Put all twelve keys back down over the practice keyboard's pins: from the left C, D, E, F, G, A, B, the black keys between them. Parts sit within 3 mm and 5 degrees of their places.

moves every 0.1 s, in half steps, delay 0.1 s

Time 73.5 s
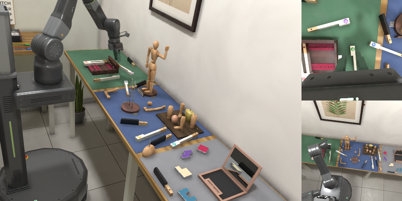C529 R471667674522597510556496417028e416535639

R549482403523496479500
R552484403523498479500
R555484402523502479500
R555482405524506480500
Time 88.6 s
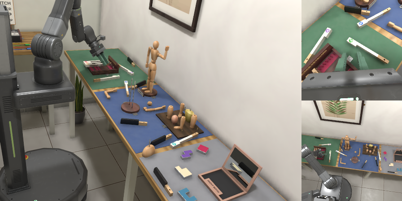C529 R453678679560577477463501407028e403548664

R503504483498538499500
R502504485499538497500
R500502488499538497500
R499500490498540499500
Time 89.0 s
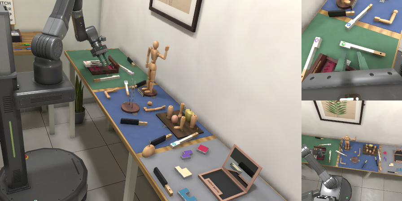C529 R453679676552576461439501421028e404551668

R497500489498540499500
R496500488500538500500
R497500486500538500500
R495500485500538500500
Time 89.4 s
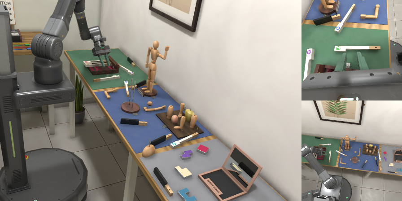C529 R452679674538576448419501442028e406554670

R495502485502538501500
R495502485503538499500
R496502483503540499500
R496502483502540501500
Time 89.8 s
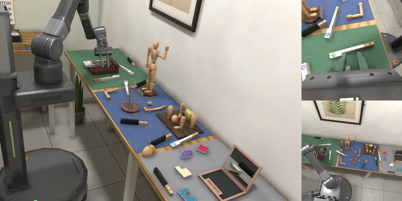C529 R451680672522577440405502468028e411555670

R496504483502538501500
R498504485503538499500
R499504483504538500500
R499502483504538500500
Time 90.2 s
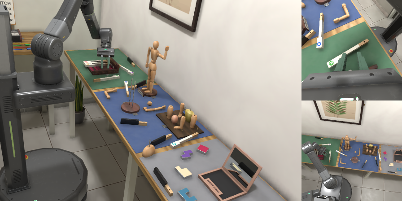C529 R451681669507578438400502492028e415556670

R498504485503538499500
R499504487502538501500
R501504487502538501500
R501502487503540499500
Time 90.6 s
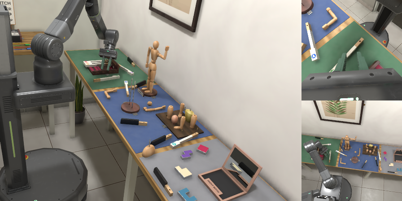C529 R451682666489579440402501520028e421557668

R501502487503540499500
R503502488502538501500
R504504490502538501500
R503504492502538501500
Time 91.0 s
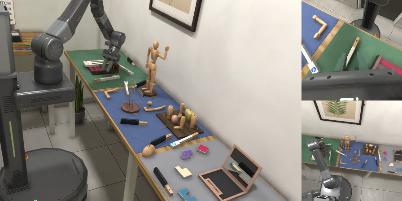C529 R452683664470580448414501551028e430558664

R504504490500538500500
R505504492500538500500
R507506493502538501500
R506508494502538501500
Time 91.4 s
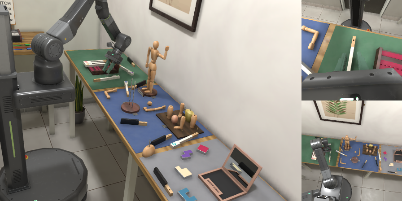C529 R453684663457580459431500573028e436559660

R506510494500530500500
R505512496500520500500
R502508497500510500500
hold
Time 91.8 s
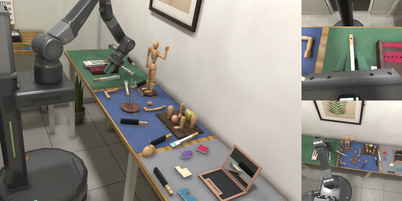C529 R454687662450580466444500583028e441561658

R498498499
hold
hold
hold
R498512499
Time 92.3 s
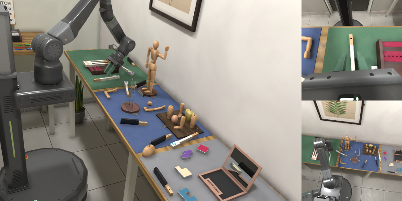C529 R454687662450580466444500583028e441560658

R500526500
R500528500
R499522497
R498514496
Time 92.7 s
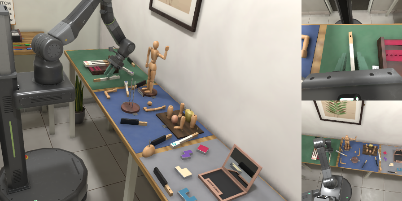C529 R454691663450580466444500583028e443564660

R499508497
hold
R498500499
R498498499500500500472
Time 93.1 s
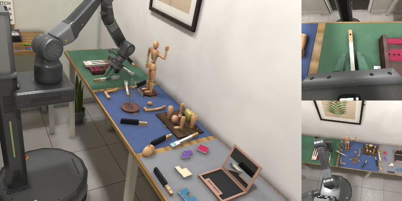C529 R454693662450580466444500583028e443565660

hold
hold
hold
hold
hold
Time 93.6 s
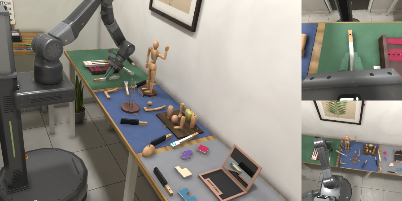C529 R454693662450580466444500583011e443565660

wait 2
R499488497
R499476497500498500500
R496468495502488501500
R494466494503478499500
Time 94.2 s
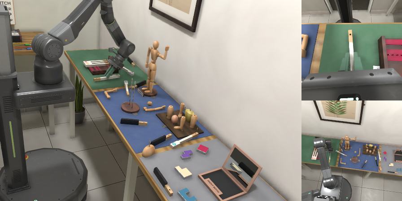C529 R454690662451580466443500582011e441562659

R494468494501468498500
R493474493501464498500
R493478493501462498500
R495480492501462498500
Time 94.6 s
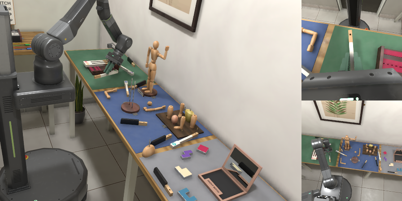C529 R453684661460581456426500567011e434557660

R497480493499460497500
R499480494499460497500
R498482496500462500500
R499484497500462500500
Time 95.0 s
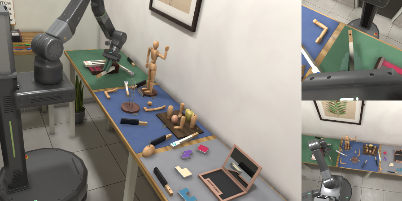C529 R452680660474581447411501546011e428555661

R499484497500462500500
R501484498500462500500
R501484498498462499500
R502486501498462499500
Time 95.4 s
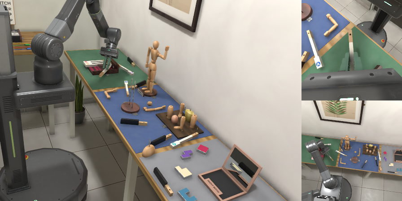C529 R452677660489581442402501519011e422552661

R501488503500462500500
R501488503500462500500
R502488504498462499500
R502490504497460501500
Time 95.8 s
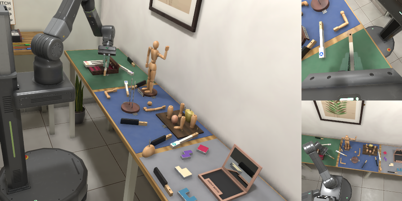C529 R453674661508580441401501487011e415548661

R503494507499460502500
R501494506500462500500
R500496507500462500500
R500498507500462500500
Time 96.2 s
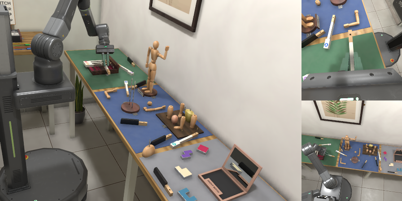C529 R453673663523580444407500463011e411547661

R500500507502462501500
R499500509502462501500
R497502512502462501500
R496502514502462501500
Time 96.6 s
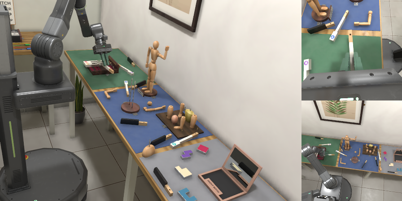C529 R453673665537580453421500438011e407545660

R493502515503462499500
R491502514501462498500
R489500514501462498500
R488498519501462498500
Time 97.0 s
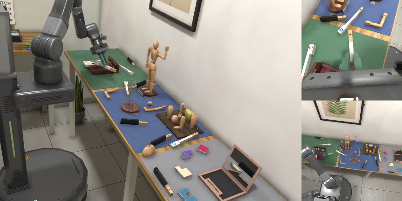C529 R452674669550580467445500417011e403543659

R486494522501462498500
R484494525499462497500
R479494529499460497500
R477494533501460498500
